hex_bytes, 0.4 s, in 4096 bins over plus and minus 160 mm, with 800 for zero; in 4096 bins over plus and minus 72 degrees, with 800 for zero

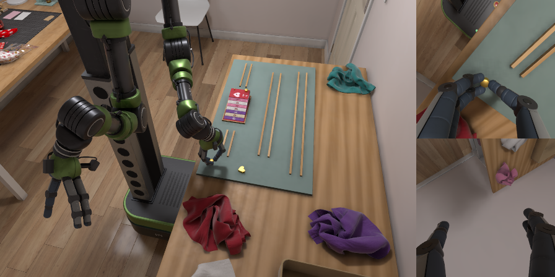R -357 630 339, -2 65 -76, 83 -41 -37, 126, tips 0 -75 146, 12 74 147, -12 74 147. L -20 937 734, 0 100 -1, 92 1 39, 5, tips 0 13 145, 12 -11 147, -12 -7 146. Base. Camera 985, -3 74 67, 100 4 0

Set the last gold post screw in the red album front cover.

7FE7FD7FF800800800000800800800800800800800800800AACA645FD7F4800719FFF8008008008008117F1800800800800800800
